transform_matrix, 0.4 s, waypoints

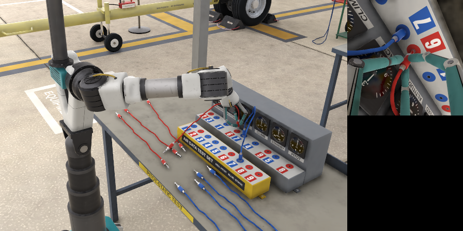R 704 -213 117, 43 -1 -90, -43 88 -22, 12, tips 0 -10 199, 12 6 200, -13 7 200. Base. Camera -408 -1311 1020, 49 72 -49, 83 -56 1
matrix: -0.792 -0.429 0.435 0.704 -0.481 0.877 -0.010 -0.213 -0.377 -0.217 -0.900 0.117; gripper: 0.012; thumb: 0.000 -0.010 0.199; index: 0.012 0.006 0.200; middle: -0.013 0.007 0.200
base: 0.000 0.000 0.000

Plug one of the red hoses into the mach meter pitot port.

matrix: -0.792 -0.429 0.435 0.702 -0.480 0.877 -0.011 -0.215 -0.377 -0.217 -0.900 0.109; gripper: 0.008; thumb: 0.000 0.006 0.193; index: -0.011 -0.007 0.190; middle: 0.011 -0.006 0.190
